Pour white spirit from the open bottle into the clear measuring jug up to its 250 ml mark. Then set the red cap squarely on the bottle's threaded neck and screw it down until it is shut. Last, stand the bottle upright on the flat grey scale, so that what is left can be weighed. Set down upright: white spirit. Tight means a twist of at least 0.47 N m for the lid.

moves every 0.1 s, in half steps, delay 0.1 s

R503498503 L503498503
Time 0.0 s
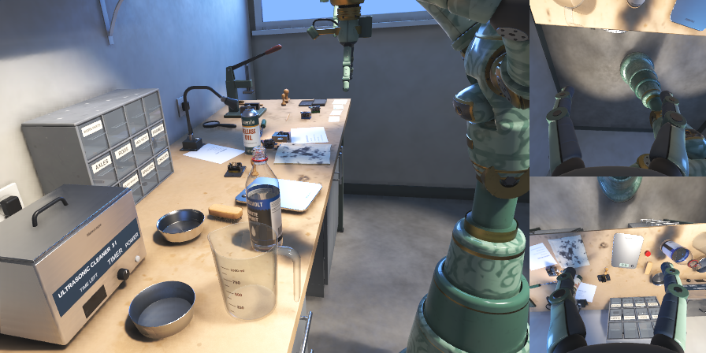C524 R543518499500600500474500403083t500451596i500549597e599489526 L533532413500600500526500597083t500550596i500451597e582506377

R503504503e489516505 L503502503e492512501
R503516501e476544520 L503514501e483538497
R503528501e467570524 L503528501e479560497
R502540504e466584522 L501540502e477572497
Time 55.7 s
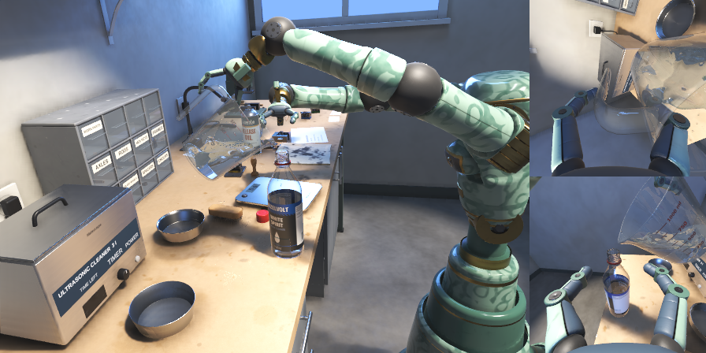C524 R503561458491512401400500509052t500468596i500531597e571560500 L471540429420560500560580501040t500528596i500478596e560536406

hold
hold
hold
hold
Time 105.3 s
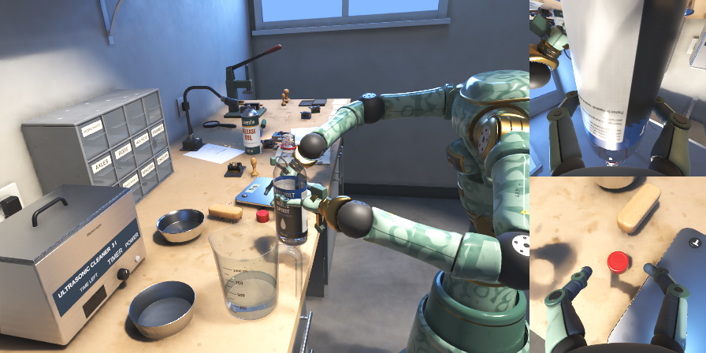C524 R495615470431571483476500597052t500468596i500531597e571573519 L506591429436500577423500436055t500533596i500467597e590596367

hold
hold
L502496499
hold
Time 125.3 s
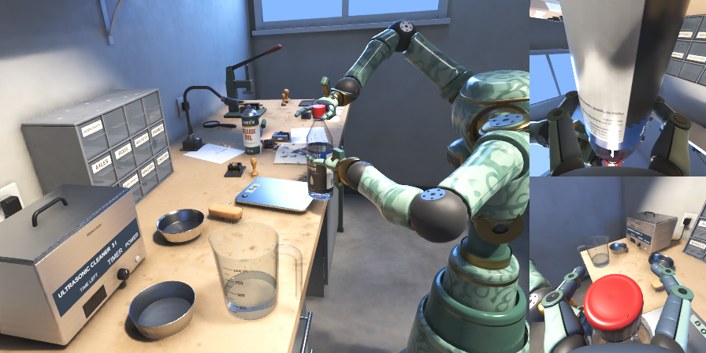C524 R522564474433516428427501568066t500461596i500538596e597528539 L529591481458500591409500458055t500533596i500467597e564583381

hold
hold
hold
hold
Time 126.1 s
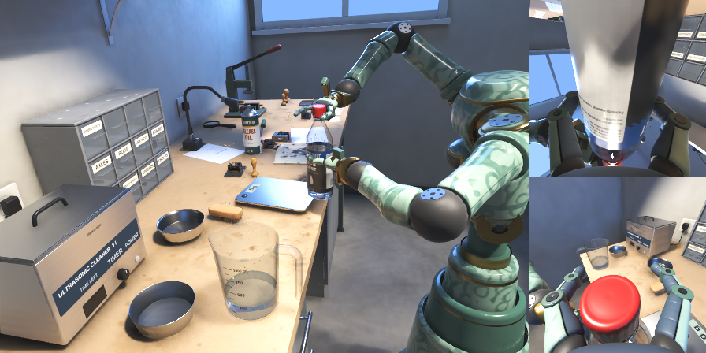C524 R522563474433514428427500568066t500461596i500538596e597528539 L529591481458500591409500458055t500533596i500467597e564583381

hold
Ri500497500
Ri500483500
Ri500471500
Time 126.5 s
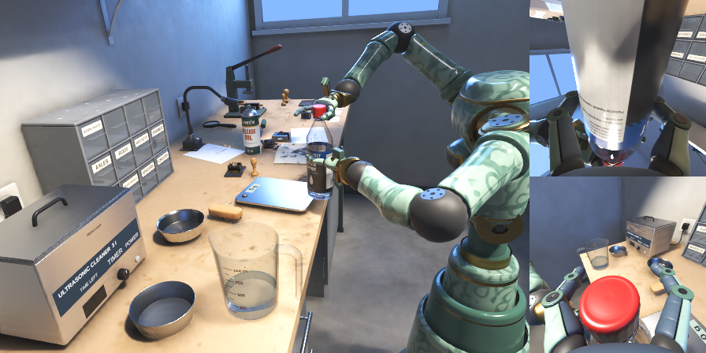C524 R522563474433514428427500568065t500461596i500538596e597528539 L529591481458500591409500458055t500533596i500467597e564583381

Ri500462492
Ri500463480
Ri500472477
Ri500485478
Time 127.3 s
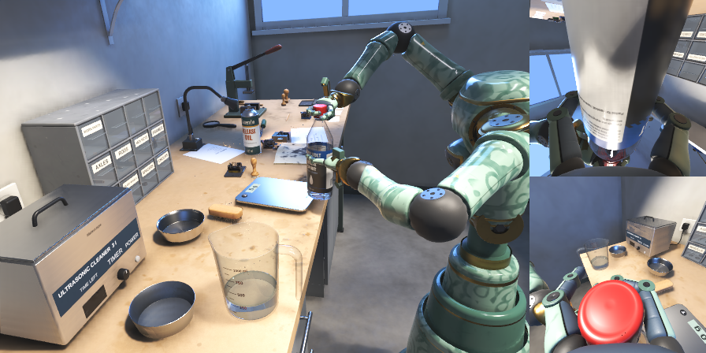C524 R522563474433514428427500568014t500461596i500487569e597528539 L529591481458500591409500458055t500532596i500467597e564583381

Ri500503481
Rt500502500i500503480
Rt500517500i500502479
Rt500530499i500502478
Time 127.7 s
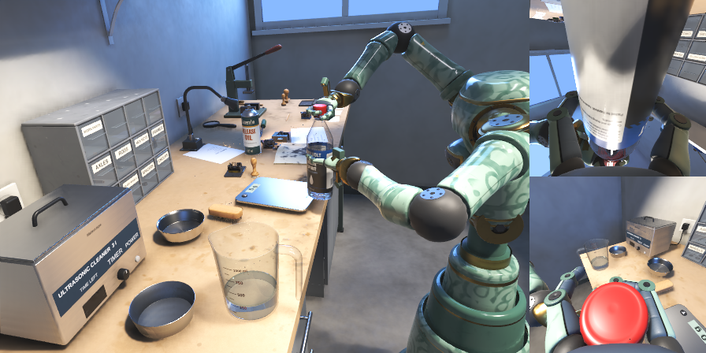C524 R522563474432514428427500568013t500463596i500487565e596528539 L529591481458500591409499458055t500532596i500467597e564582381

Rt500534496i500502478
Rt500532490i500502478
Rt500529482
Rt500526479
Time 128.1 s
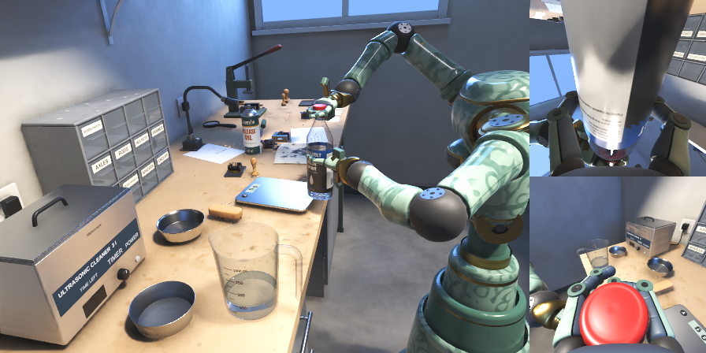C524 R522563474432513428427500568000t500500591i500486564e596528539 L529591481458500591409499458055t500532596i500467597e564582381

Rt500522478i500501478
Rt500517479i500499477
Rt500512483i500496477
Rt500510485i500494476
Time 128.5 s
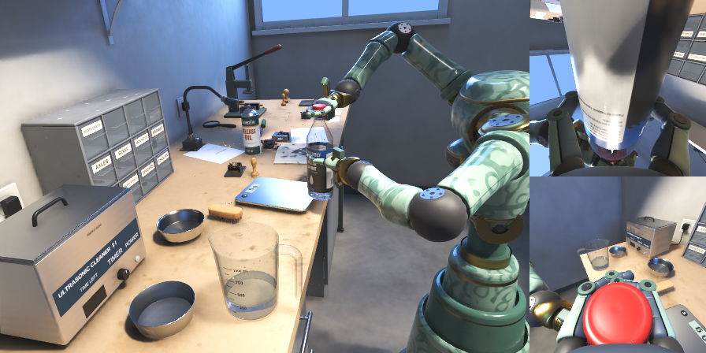C524 R522563474433513427427500568000t500510583i500488564e596528539 L529591481458500591409500458055t500532596i500467597e564582381

Ri500492475
Ri500491476
Rt500511488i500490476
R503500503500506500500i500490475
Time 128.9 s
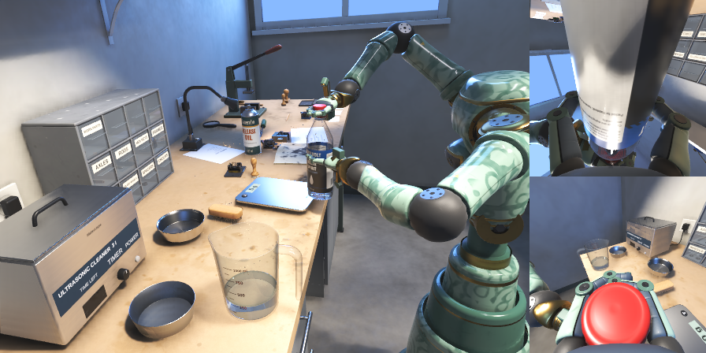C524 R522563474432513427427500568000t500507582i500487564e596528539 L529591481458500591409500458055t500532596i500467597e564582381

R503500503500512500500i500490476
R502498505502520499500e505476473
R501498506502528499500i500491477e506470464
R500500509502534499500i500491478
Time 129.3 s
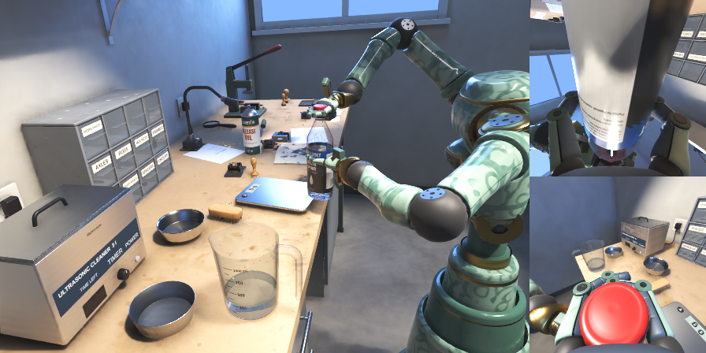C524 R522563474425513435435500576000t500506582i500485564e598523533 L529591481458500591409500458055t500532596i500466597e564582381

R499500512500536500500t500513487i500492479
R499498512500536500500i500493480
R499498512500526500500t500518477
Ri500494481
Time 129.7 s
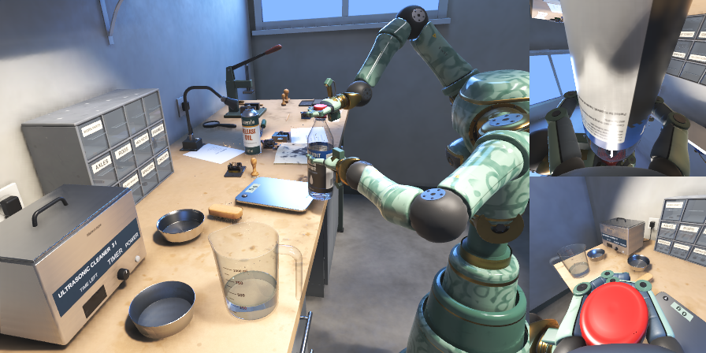C524 R520563476412514454454500589000t500506582i500485564e599516522 L529591481459500591409500459055t500531596i500465597e564583381

R503500507i500495482
hold
R503498503502504499500i500494482
hold
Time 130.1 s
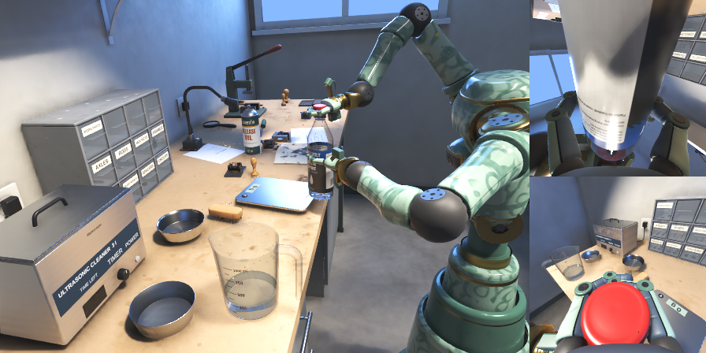C524 R520563477411513456456501590000t500508581i500486564e600516521 L529591481459500591409500459055t500531596i500465597e564583381

hold
L502498499500492500500
Ri500498500 L502498499500488500500
Ri500498501 L502498499502480499500
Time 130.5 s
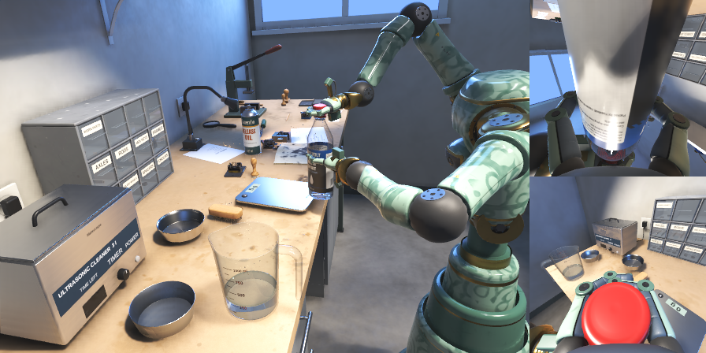C524 R520563477411514456456500590000t500508580i500487564e600516521 L529591481458500591409500458055t500531596i500465597e564582382

Ri500496501 L503498501502474499500e486486513
Rt500514478i500493500 L503498501500470500500
Ri500490499 L504498498500468500500t500470492i500548479
Ri500488498 L504498498500470500500
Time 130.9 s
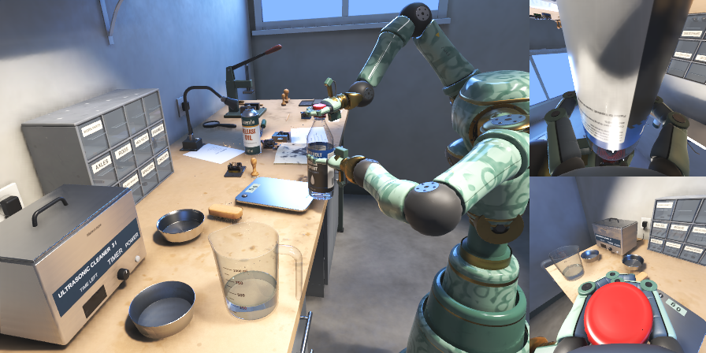C524 R520563477411514456456500590000t500510580i500488564e600516521 L529591481443500582418500443055t500531597i500465596e562580384

Ri500485497 L504498498500474500500
Ri500484496 L504498500500478500500
Ri500483495 L504498500501482497500
R503498503i500482494 L503498501502486499500
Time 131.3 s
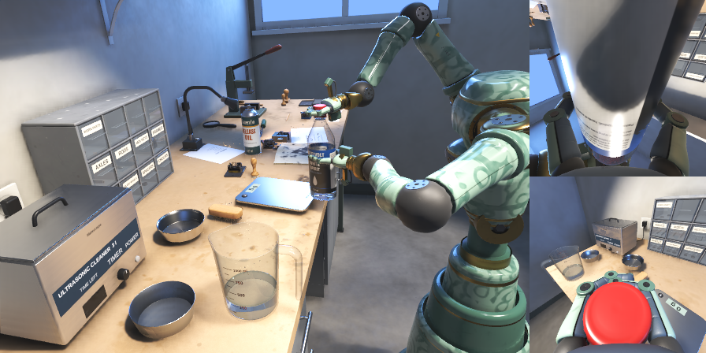C524 R520563477411514456456501590000t500508580i500487564e600516521 L529591480431500572428500431053t500529597i500465596e559581388

Ri500482493
L503498501500494500500
hold
Ri500484493
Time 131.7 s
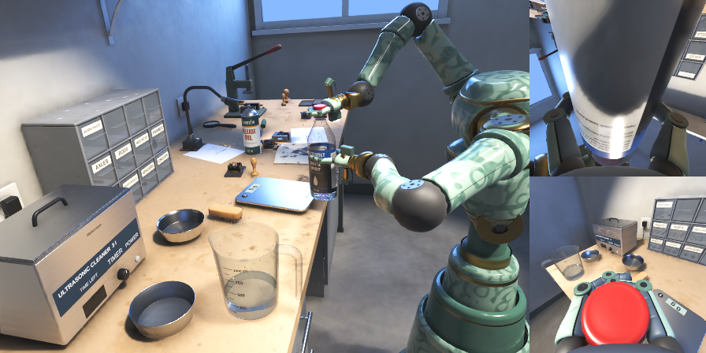C524 R520563477411514456456501590000t500506581i500485565e600516521 L529591481428500569431500428053t500529597i500466596e559582389

hold
Ri500485493
Ri500486494 L502498499500494500500
L504498498500488500500
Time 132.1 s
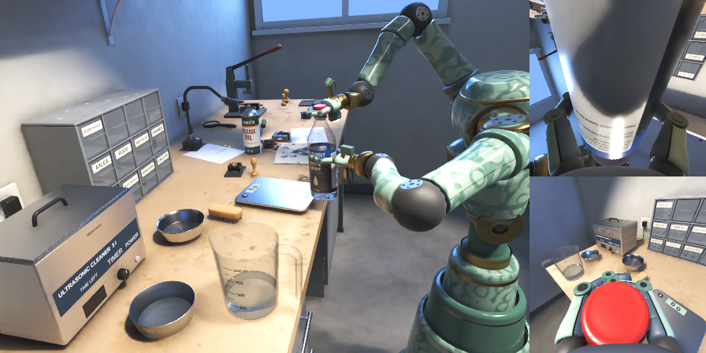C524 R520563477411514456456501590000t500507581i500485565e600516521 L529591481428500569431500428053t500529597i500466596e559582389

L504498500500482500500
L503498501500480500500
L503498501500480500500
L504498498500482500500
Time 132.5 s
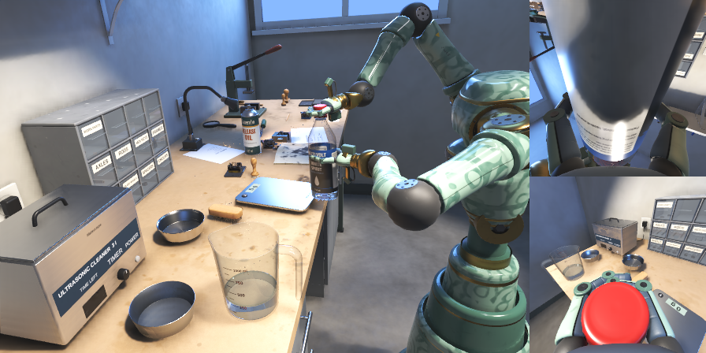C524 R520563477411514456456501590000t500507581i500485565e600516521 L529591480421500561439500421053t500529597i500466596e557583392

L504498500500486500500
L503498501500490500500
hold
hold
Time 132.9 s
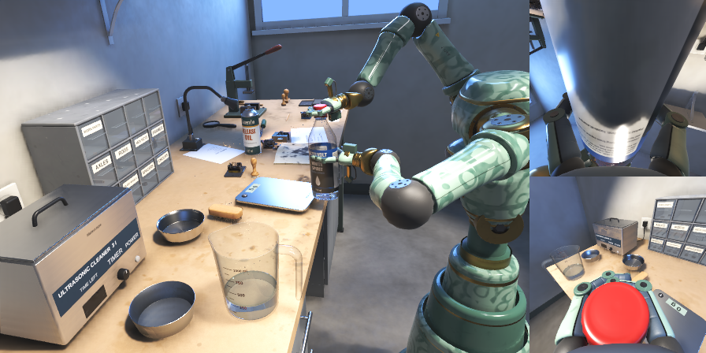C524 R520563477411514456455501590000t500506581i500485565e600516522 L529591481417500556444500417053t500529597i500466596e556584394

Rt500514484i500501500 L502498499501502502500
Rt500505495i500499500 L502498499501510502500t500473492i500548479
Rt500498500i500500501 L501498497500514500500
Rt500496500i500500501 L501498497500514500500
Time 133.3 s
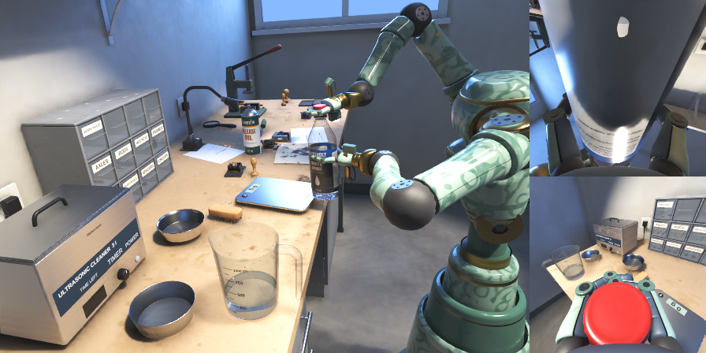C524 R520563477411514456456501590000t500507581i500487565e600516521 L529591481421500562438500421053t500529597i500466596e558583391

Rt500495499i500502502 L504498498500512500500
Rt500478508i500523524 L504498498500508500500
Rt500463511i500547530 L503498501500506500500
Rt500457507i500563524 L503498501500504500500e499492498
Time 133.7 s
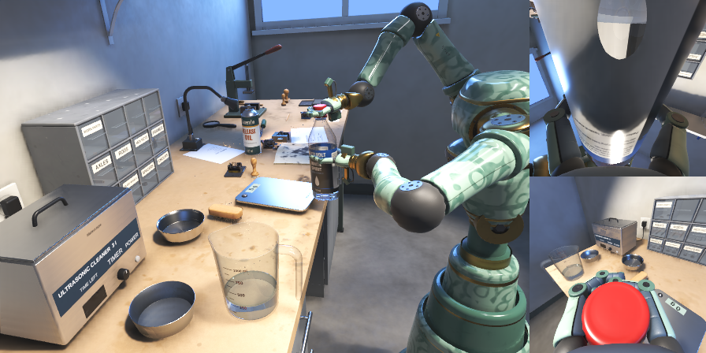C524 R520563477411514457457500590000t500492588i500493578e600516521 L529591480427500569431500427051t500528596i500466596e559582388

Rt500478504i500537510
Rt500496503i500511501
Rt500506503i500495500
hold
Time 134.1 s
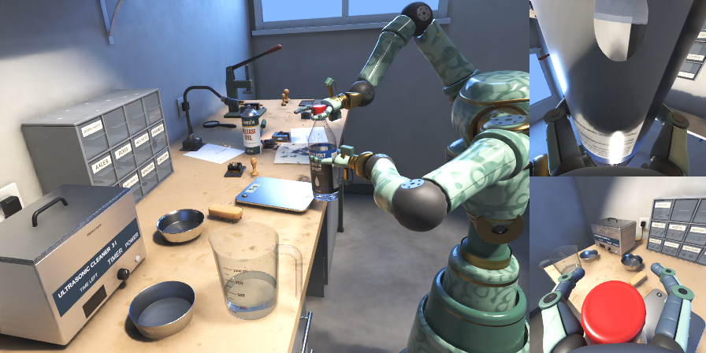C524 R520563477411514458457500590062t500463596i500537596e600516520 L529591480428500569431500428052t500529596i500466596e559581388

Rt500502500
R504490500500498500500i500499500
R505480502500496500500
R510464507500492500500
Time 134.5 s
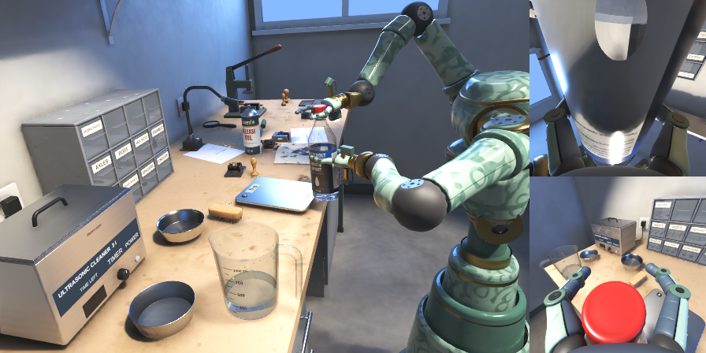C524 R520562477411514457456500590055t500467596i500533597e601515521 L529591480428500569431500428052t500529596i500466596e559581388

R517452512500486500500
R532460536498482501500 L498496505
R545478565498480501500 L492496510
R548492573500480500500 L481496517501502502500
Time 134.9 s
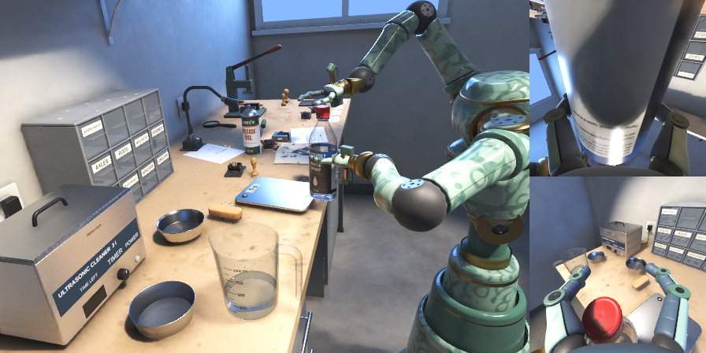C524 R525554482416514447447500585055t500467596i500533597e609519539 L528591481428500570430500428052t500529596i500466596e558581389

R543498562500482500500 L471496522503504501500
R530500541500486500500 L459496530503504503500
R519498527 L449496537503504503500
R510498513500496500500 L445496538503504503500
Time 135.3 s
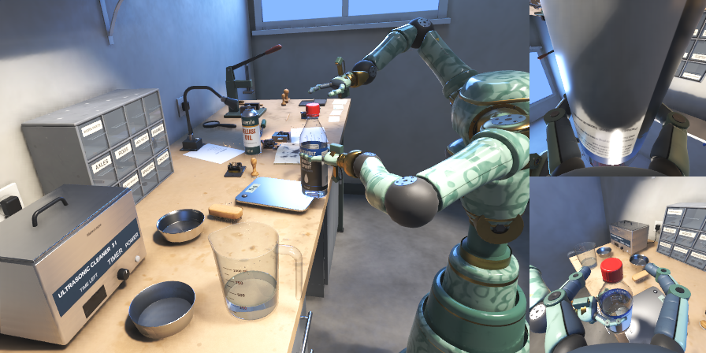C524 R533554494423514438437500578055t500467596i500533597e617531556 L520590487430497571429501430052t500529596i500466596e555582395

R508498503 L448496535503504503500e482502543
L451498533504504500500e484502542
L459500530504504500500e487506539
L465506525503502501500
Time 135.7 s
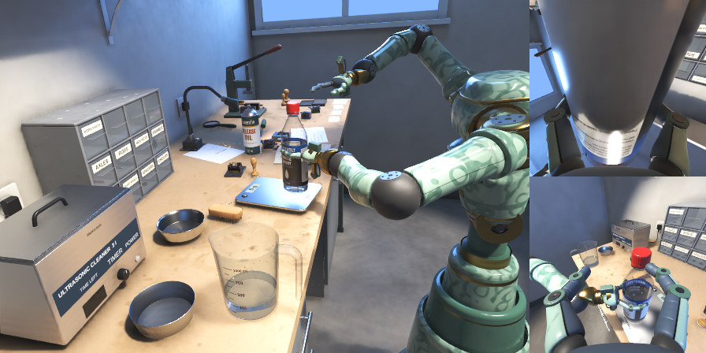C524 R534554495424514437436500577055t500467596i500533597e617533558 L509590495432494573427502432052t500529596i500466596e552583403

L472510520501502502500
L483516512
L494518505501500502500
L500514500
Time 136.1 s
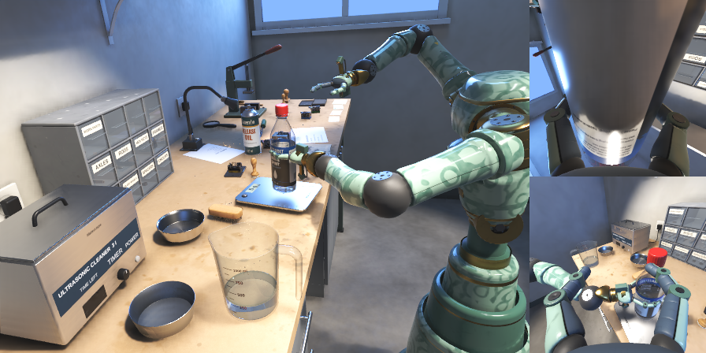C524 R534554495424514437436501577055t500467596i500533597e617532558 L503594499433493574426502433052t500529596i500466596e552587408

L502510499
hold
hold
hold
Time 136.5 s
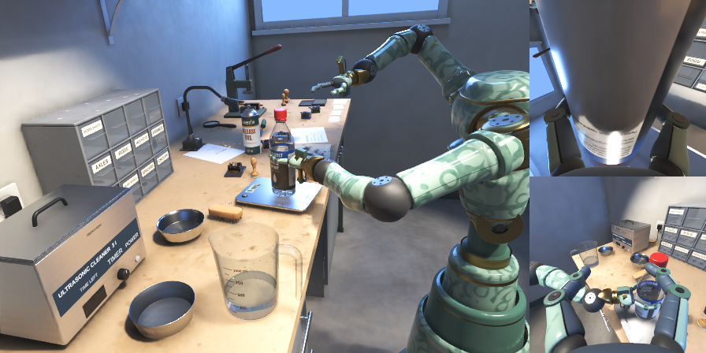C524 R534554495424514437436501577055t500467596i500533597e617532558 L503595499433493574426502433052t500529596i500466596e552588408

hold
hold
hold
R502498495
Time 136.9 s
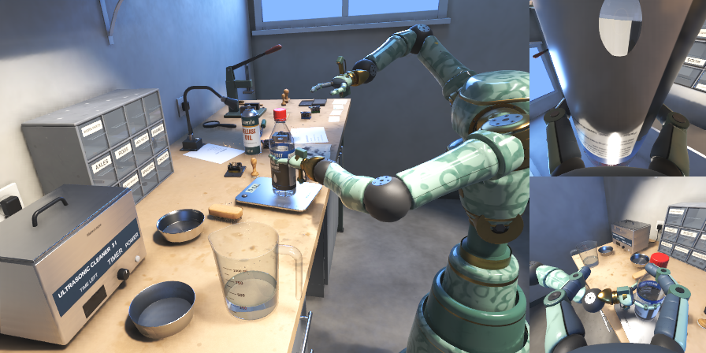C524 R534554495424514437436501577055t500467596i500533597e617533558 L503596499433493574426502433052t500529596i500466596e552588408

hold
hold
R502500499
hold
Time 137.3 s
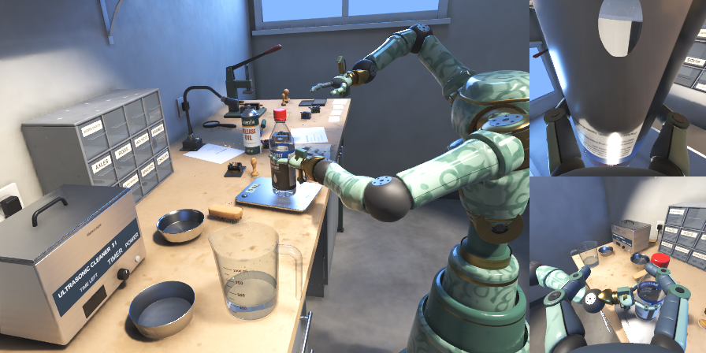C524 R534554495424514437436501577055t500467596i500533597e617532557 L503596499433493574426502433052t500529596i500466596e552588408

L502500499t500483498i500533493
R504498498 Lt500497500i500506500
L504500500t500502500i500499500
Lt500503500i500497500
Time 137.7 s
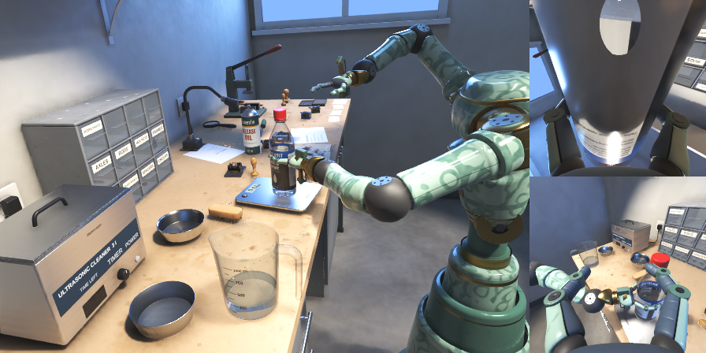C524 R534554495424514437436501577055t500467596i500533597e617532557 L503596499433493574426502433056t500530596i500464596e552588408

L506500499t500508500i500494500
L509498496t500518499i500486500
L514496487t500519498
L521496479t500511499i500494500
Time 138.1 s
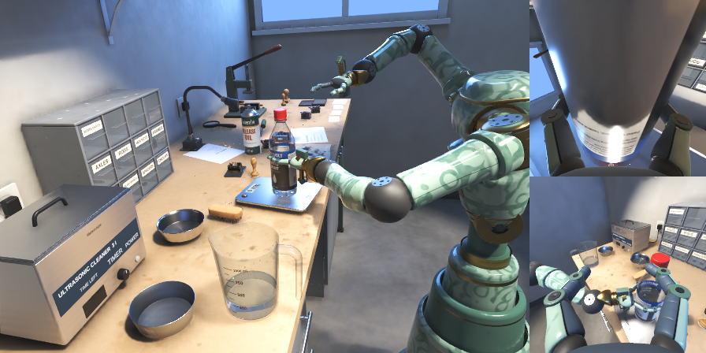C524 R534554495424514437436501577055t500467596i500533597e617532557 L504596499433493574426502433081t500545596i500453596e553588407

L528496470t500502500
L535492462
L542488457t500498501
L543482454
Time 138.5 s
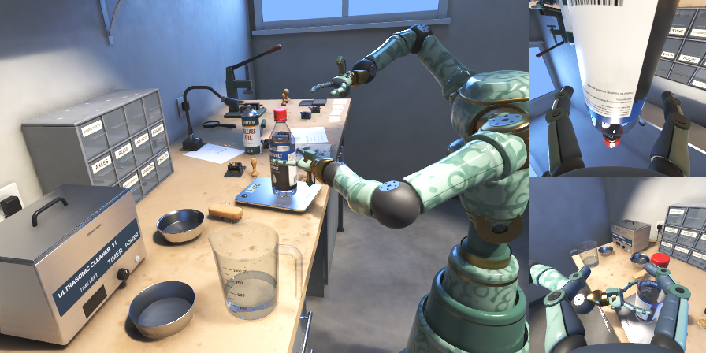C524 R534554495424514437436501577055t500467596i500533597e617532557 L510595492433493574426502433083t500550596i500450596e555588398

L538478458
L532478468
L524482476e511484475
L517488484e506486484
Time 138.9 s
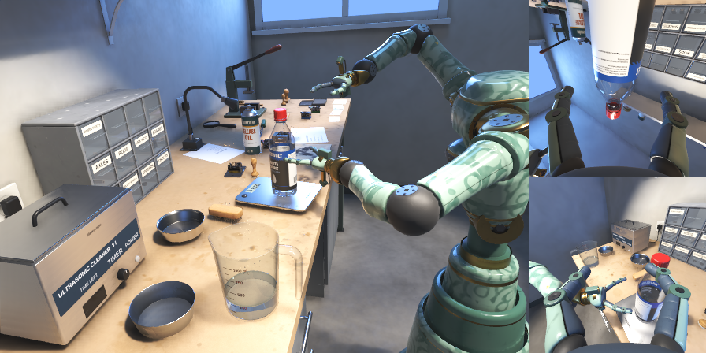C524 R534554495424514437436501577055t500467596i500533597e617532557 L518591484433493574426502433083t500549596i500450596e559584390

L511492491
hold
hold
hold
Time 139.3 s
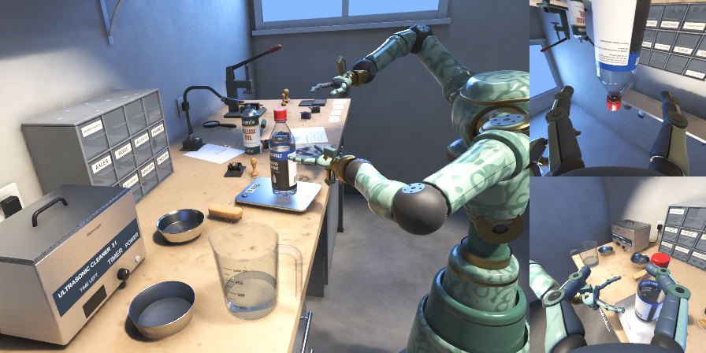C524 R534554495424514437436501577055t500467596i500533597e617532557 L519590482433493574426502433083t500549596i500450596e559583388

hold
hold
hold
hold
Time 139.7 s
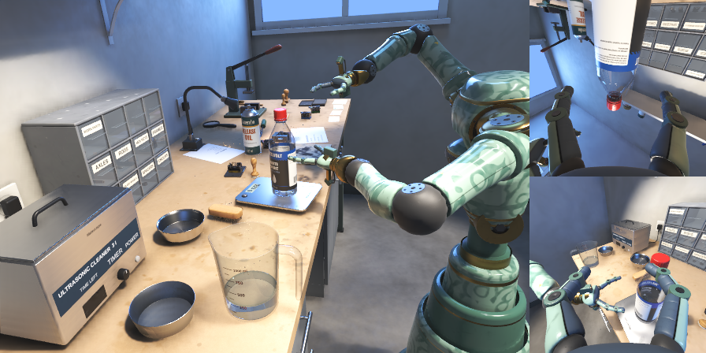C524 R534554495424514437436501577055t500467596i500533597e617532557 L519590482433493574426502433083t500549596i500450596e559583388

hold
hold
hold
hold
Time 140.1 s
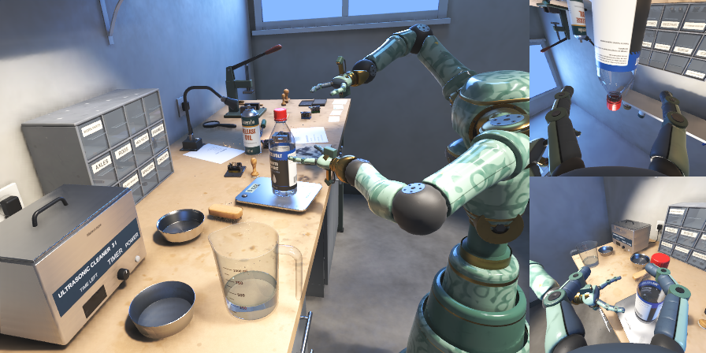C524 R534554495424514437436501577055t500467596i500533597e617532557 L519590482433493574426502433083t500549596i500450596e559583388

hold
hold
hold
hold
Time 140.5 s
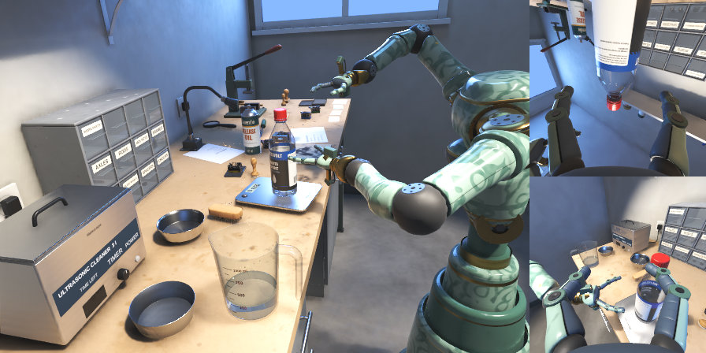C524 R534554495424514437436501577055t500467596i500533597e617532557 L519590482433493574426502433083t500549596i500450596e559583388

hold
hold
hold
hold
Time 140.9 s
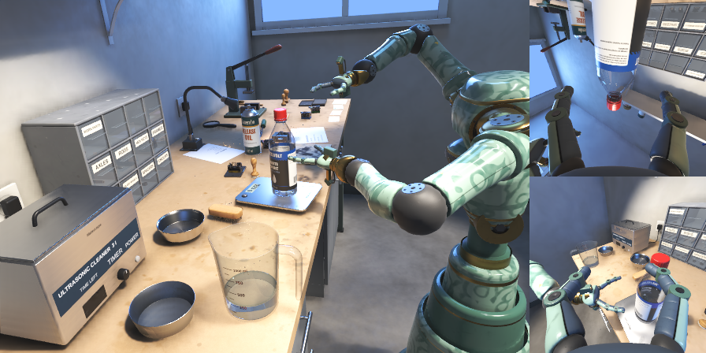C524 R534554495424514437436501577055t500467596i500533597e617532557 L519590482433493574426502433083t500549596i500450596e559583388

done
